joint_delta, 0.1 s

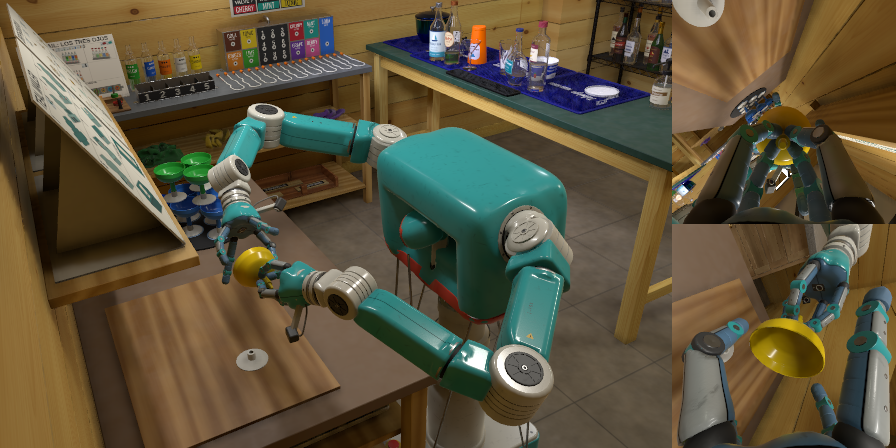R joints 99 54 -79 93 136 -34 20, 531 1 219, 14 86 -50, 88 12 46, 100, tips 0 -57 124, 94 0 110, 0 56 123, -96 0 109. L joints 63 58 -42 112 -91 33 86, 524 67 211, 40 -88 -28, 91 42 -2, 10, tips 0 10 122, 12 0 123, 0 -13 123, -12 0 123. Torso joints 318. Base. Camera 802 993 871, -37 -79 -49, -89 45 -5

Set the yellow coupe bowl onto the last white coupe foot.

R500486501491497503501477t500512500i502500498m500488500r501500500 L500500500500500500500490t500492496i488500494m500513493r513500493
